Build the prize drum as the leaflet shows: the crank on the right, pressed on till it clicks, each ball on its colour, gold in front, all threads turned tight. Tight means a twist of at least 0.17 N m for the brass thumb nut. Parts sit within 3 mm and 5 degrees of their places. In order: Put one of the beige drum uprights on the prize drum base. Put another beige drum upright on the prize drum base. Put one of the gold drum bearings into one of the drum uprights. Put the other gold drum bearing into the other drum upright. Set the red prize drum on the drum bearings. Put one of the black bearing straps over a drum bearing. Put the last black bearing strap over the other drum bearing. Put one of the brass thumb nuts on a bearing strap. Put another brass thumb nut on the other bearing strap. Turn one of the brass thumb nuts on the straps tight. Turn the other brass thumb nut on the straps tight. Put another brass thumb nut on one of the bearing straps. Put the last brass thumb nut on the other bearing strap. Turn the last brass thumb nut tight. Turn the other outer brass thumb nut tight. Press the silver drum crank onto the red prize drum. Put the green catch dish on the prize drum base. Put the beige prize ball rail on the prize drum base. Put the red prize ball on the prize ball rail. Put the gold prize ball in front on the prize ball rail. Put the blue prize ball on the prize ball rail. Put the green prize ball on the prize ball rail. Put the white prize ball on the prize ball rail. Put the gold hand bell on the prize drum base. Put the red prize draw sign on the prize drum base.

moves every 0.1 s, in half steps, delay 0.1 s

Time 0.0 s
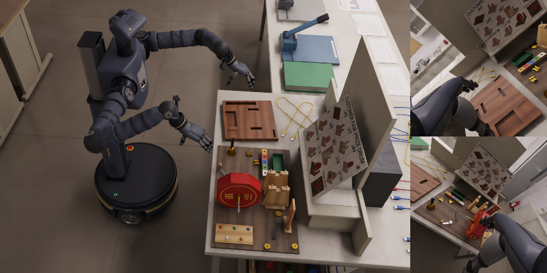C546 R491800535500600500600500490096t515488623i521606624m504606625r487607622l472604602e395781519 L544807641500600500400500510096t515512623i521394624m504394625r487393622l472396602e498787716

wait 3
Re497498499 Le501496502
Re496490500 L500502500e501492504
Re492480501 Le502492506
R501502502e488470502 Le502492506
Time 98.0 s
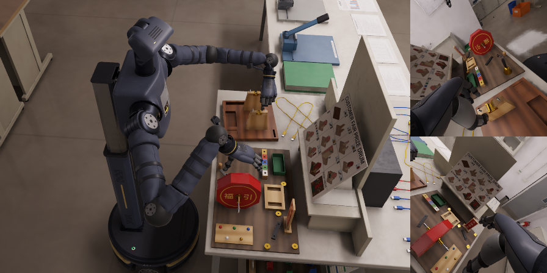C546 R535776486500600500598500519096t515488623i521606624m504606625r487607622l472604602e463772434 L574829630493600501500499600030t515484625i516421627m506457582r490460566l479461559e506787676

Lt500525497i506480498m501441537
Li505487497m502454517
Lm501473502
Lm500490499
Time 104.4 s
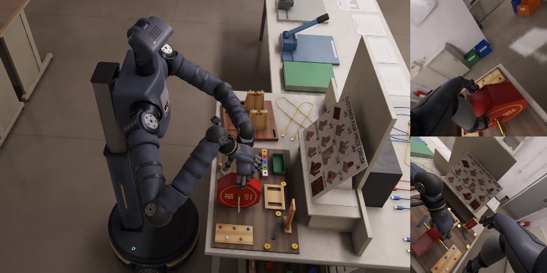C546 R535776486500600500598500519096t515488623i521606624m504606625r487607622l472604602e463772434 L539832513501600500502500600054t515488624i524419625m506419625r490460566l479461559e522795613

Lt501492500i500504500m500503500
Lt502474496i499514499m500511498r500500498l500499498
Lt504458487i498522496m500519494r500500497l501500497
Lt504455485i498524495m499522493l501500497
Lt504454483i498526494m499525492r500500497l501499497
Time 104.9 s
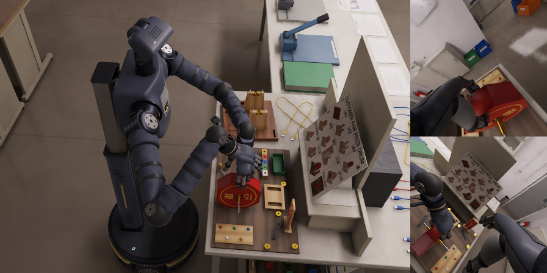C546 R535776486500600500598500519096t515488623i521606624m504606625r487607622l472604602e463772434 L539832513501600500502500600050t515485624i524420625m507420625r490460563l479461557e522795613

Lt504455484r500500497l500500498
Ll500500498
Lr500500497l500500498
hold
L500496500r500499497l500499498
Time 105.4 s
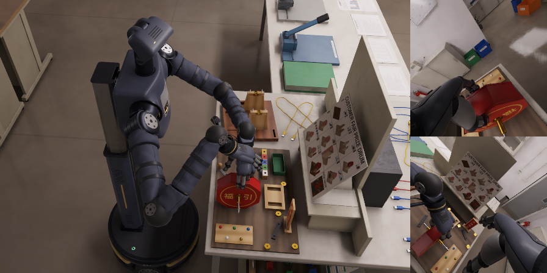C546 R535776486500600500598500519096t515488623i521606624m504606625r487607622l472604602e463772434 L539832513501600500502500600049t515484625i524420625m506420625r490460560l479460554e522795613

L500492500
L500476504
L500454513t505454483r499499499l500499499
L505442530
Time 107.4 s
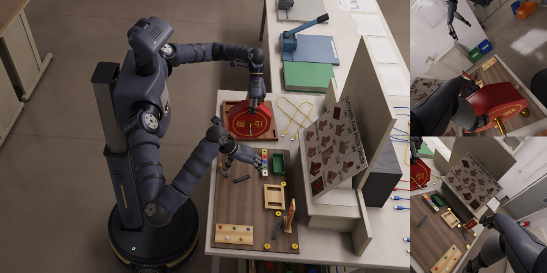C546 R535776486500600500598500519096t515488623i521606624m504606625r487607622l472604602e463772434 L554793591501600500499500600049t515485625i524421625m506420625r490458556l478459551e514778672

L520460599
L518462600
L518468600
L518484600
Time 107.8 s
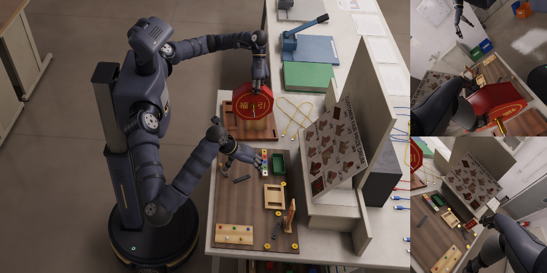C546 R535776487500600500598500519096t515488623i521606624m504606625r487607622l472604602e463772434 L558785613501600499498501600049t515485625i524421625m506420625r490458556l478459551e507773682

L518502600500498500500
L518520596e468490529
L518534589
L521550573
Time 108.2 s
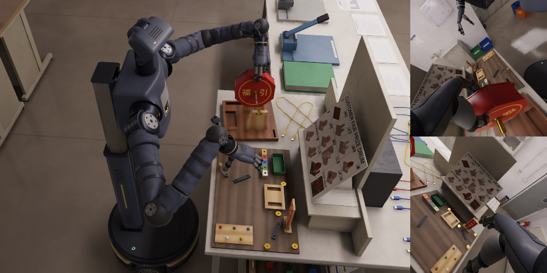C546 R535776487500600500598500519096t515488623i521606624m504606625r487607622l472604602e463772434 L562785635501600499497501600049t515485625i524421625m506420625r490458556l478459551e500770688

L521568552
L522580530
L523586517
L520574508502500499500
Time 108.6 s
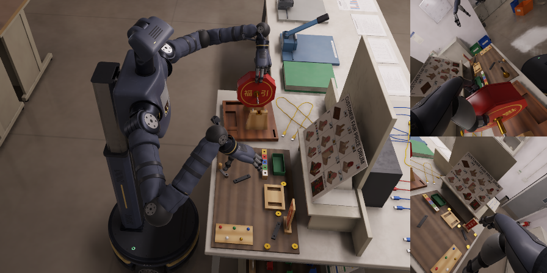C546 R535776487500600500598500519096t515488623i521606624m504606625r487607622l472604602e463772434 L567800648501600499497501600049t515485625i524421625m506420625r490458556l478459551e497774690

L512552504
L507526502
L500508500
hold
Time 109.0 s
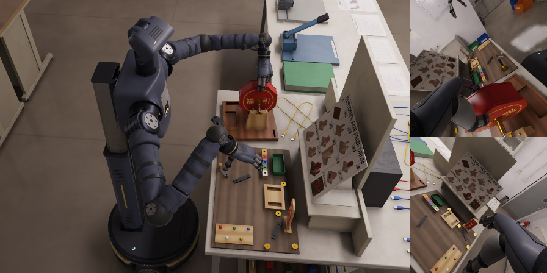C546 R535776487500600500598500519096t515488623i521606624m504606625r487607622l472604602e463772434 L570813649501600500497500600049t515485625i524421625m506420625r490458556l478459551e497778688

hold
L500494500
hold
hold
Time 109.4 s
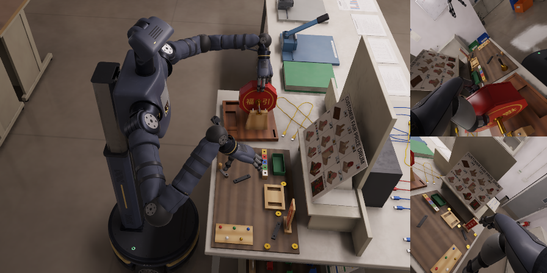C546 R535776487500600500598500519096t515488623i521606624m504606625r487607622l472604602e463772434 L570814649501600500497500600049t515485625i524421625m506420625r490458556l478459551e497778688

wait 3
L497494499
hold
L497494499
hold
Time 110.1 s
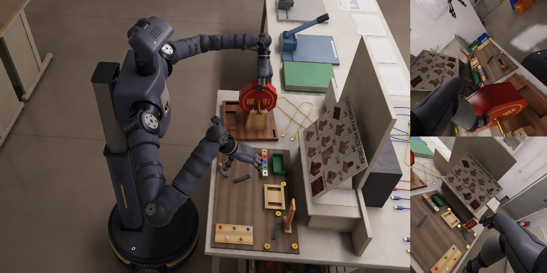C546 R535776487500600500598500519096t515488623i521606624m504606625r487607622l472604602e463772434 L570813649501600500497500600049t515485625i524421625m506420625r490458556l478459551e497778688

hold
L501502497503498501500
L503508497503496501500
L501512497
L499514498500498500500
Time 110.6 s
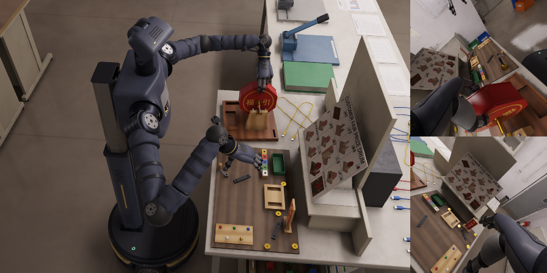C546 R535776487500600500598500519096t515488623i521606624m504606625r487607622l472604602e463772434 L571815649500600501496499600049t515485625i524421625m506420625r490458556l478459551e497779687

L497512499
L498510501
L500506500
L499504498
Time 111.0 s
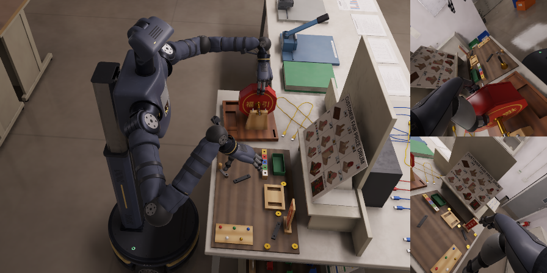C546 R535776487500600500598500519096t515488623i521606624m504606625r487607622l472604602e463772434 L571819649500600501495499600049t515485625i524421625m506420625r490458556l478459551e497780687

L499504498
L497504499
L498502501
L498500501
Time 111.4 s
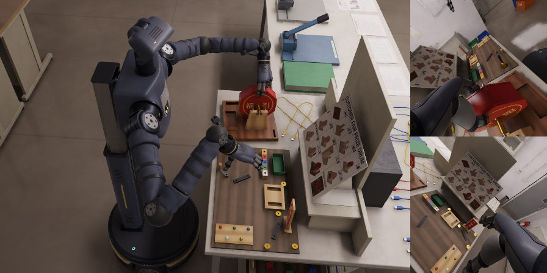C546 R535776487500600500598500519096t515488623i521606624m504606625r487607622l472604602e463772434 L571820649500600501495499600049t515485625i524421625m506420625r490458556l478459551e497781687

hold
hold
L499496498
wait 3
L498498501t501475495i498513498m500512497
Lt501500500i500501500m500501500
Lt500502500i500499500m500499500
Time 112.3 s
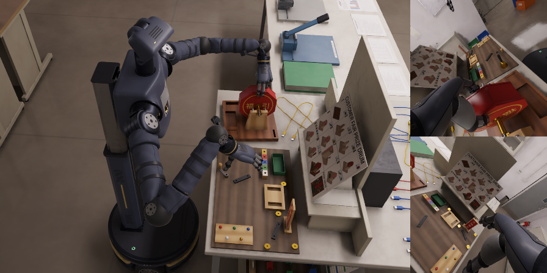C546 R535776487500600500598500519096t515488623i521606624m504606625r487607622l472604602e463772434 L571821649500600501495499600050t515485625i524420625m506420625r490458556l478459551e497781687

Lt500502500i500497500m500497500
Lt500502500i500496500m500496500
Lt500509499i500492500m500492500r500501502l500501502
Lt500514499i500486500m500486500r500503503l500501504
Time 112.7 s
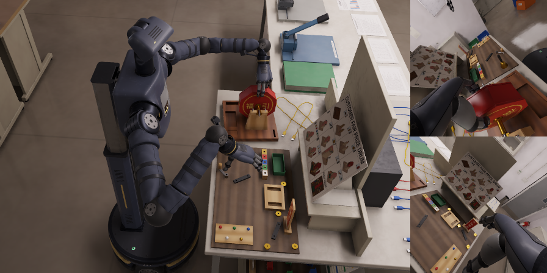C546 R535776486500600500598500519096t515488623i521606624m504606625r487607622l472604602e463772434 L571821649500600501495499600058t515489625i524416625m507416625r490458556l478459551e497781687

Lt500510500i500491500m500491500r500502506l500501503
Lt500504500i500497500m500498500r500501504l501501505
Lr500500503l501501504
Lt500499500r500500502l501501504
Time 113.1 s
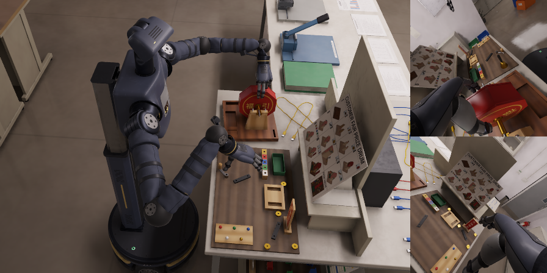C546 R535776486500600500598500519096t515488623i521606624m504606625r487607622l472604602e463772434 L571821649500600501495499600079t515500624i524406626m507406626r490460561l478460555e497781687

Lt500499500r500500502
Lr500500502
Lr500500502
Lr500500502
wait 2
L500502500
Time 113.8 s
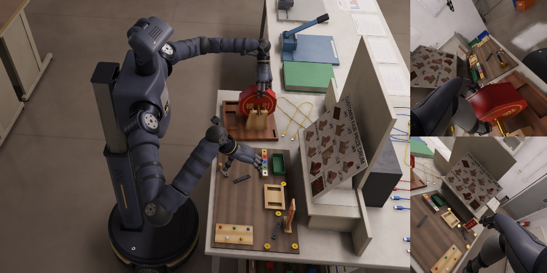C546 R535776486500600500598500519096t515488623i521606624m504606625r487607622l472604602e463772434 L570821649500600501495499600077t515499624i524407626m507408626r490460566l479461559e497781687

hold
hold
hold
L500494500
L500486500
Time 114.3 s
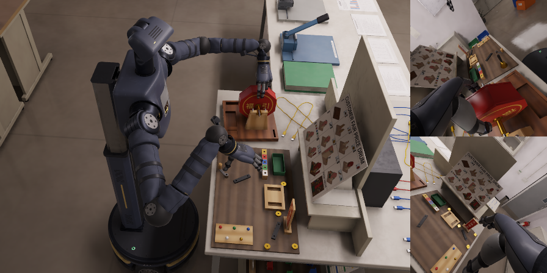C546 R535776486500600500598500519096t515488623i521606624m504606625r487607622l472604602e463772434 L570821649500600501495499600077t515499624i524407626m507408626r490460566l479461559e497781687

L500474500
L500466500
L500458500e506478504
L500454500
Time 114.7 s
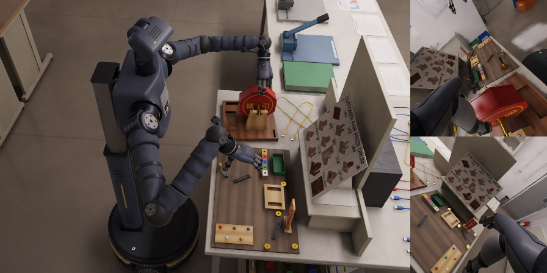C546 R535776486500600500598500519096t515488623i521606624m504606625r487607622l472604602e463772434 L571815649500600501495499600077t515499624i524407626m507408626r490460566l479461559e497780687

L500462500
L500472500
hold
L500496500
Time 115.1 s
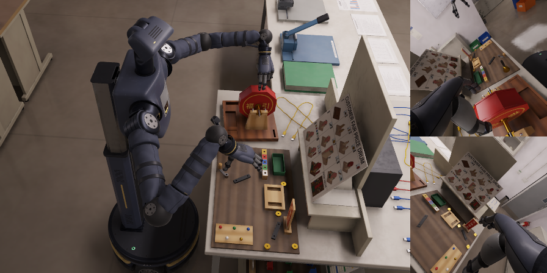C546 R535776486500600500598500519096t515488623i521606624m504606625r487607622l472604602e463772434 L571807649501600501495499600077t515499624i524407626m507408626r490460566l479461559e498776688

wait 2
Li499500500
Lt500503500i497497500m499513497
Lt500508500i495492500m498536482
Lt500511499i493489498m499543463
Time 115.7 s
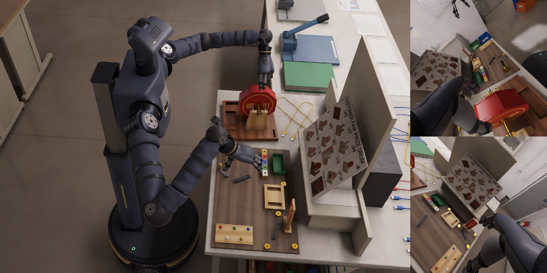C546 R535776486500600500598500519096t515488623i521606624m504606625r487607622l472604602e463771434 L571807649500600501495499600075t515501624i522405626m506416624r490460566l479461559e498776688

Lt500510499i494492498m501532454
hold
hold
Lm500501496
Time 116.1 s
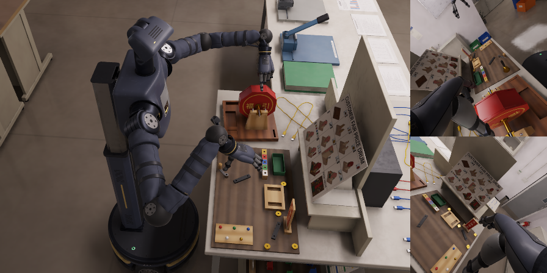C546 R535776486500600500598500519096t515488623i521606624m504606625r487607622l472604602e463771434 L571807649500600501495499600072t515512623i516394624m506456576r490460566l479461559e498776688

hold
L497500492t500490501i500508501
L494500477t500484501i500511501
L486500452t500485501i500513501
